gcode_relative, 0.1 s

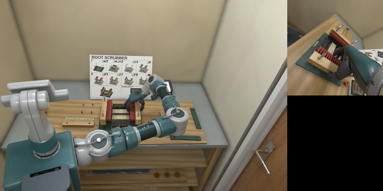R 424 -450 109, 2 0 -100, 28 96 0, 62, tips 16 8 124, 24 85 125, 6 85 125, -10 43 56, -22 42 50. Base. Camera -437 -106 996, 70 -32 -64, -36 -93 7

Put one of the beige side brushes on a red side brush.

G91 G1 X0.3 Y0.0 Z3.9 A0.0 B0.0 C0.0 S65.4
M100 (ring) 0.1 -1.2 2.8
M100 (little) -0.5 -1.0 1.9
